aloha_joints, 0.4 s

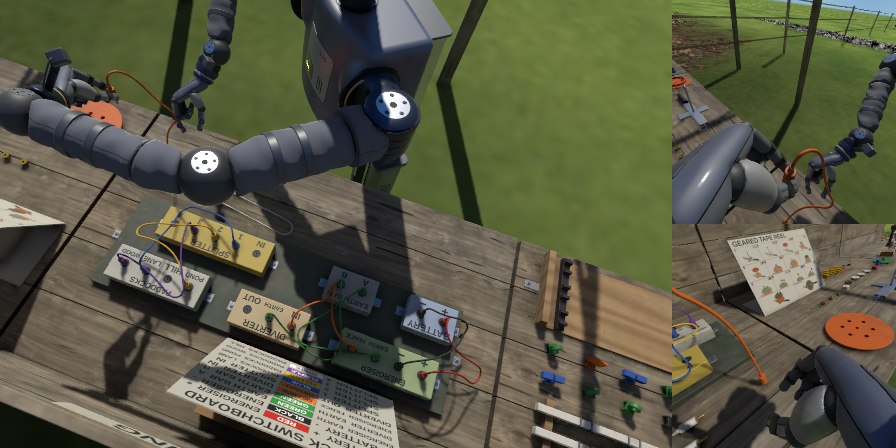R joints 50 73 -99 122 -20 -25 144, 423 -195 113, 12 66 -74, 98 -18 0, 16, tips 15 25 124, 15 69 125, 7 43 74, -10 40 66, -21 39 60. L joints 92 7 -86 48 140 -78 -18, 548 -88 398, -63 -22 -74, -34 94 0, 2, tips 15 -36 124, 15 -60 126, 7 -45 63, -10 -43 56, -22 -42 51. Torso joints 854. Base. Camera 378 626 1081, -23 -37 -90, -93 36 9
[1.612, 0.123, -1.505, 0.839, 2.443, -1.354, -0.321, 0.02, 0.015, -0.036, 0.124, 0.015, -0.060, 0.126, 0.007, -0.045, 0.063, -0.010, -0.043, 0.056, -0.022, -0.042, 0.051, 0.876, 1.276, -1.730, 2.129, -0.347, -0.443, 2.508, 0.17, 0.015, 0.025, 0.124, 0.015, 0.069, 0.125, 0.007, 0.043, 0.074, -0.010, 0.040, 0.066, -0.021, 0.039, 0.060, 0.854, 0.000, 0.000, 0.000]

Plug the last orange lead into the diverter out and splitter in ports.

[1.612, 0.125, -1.505, 0.843, 2.443, -1.352, -0.320, 0.00, 0.016, -0.048, 0.121, 0.017, -0.047, 0.122, 0.007, -0.046, 0.063, -0.010, -0.043, 0.056, -0.021, -0.041, 0.051, 0.738, 1.082, -1.581, 1.898, -0.558, -0.416, 2.656, 0.17, 0.015, 0.025, 0.124, 0.015, 0.068, 0.125, 0.007, 0.043, 0.074, -0.010, 0.040, 0.066, -0.021, 0.039, 0.060, 0.854, 0.000, 0.000, 0.000]
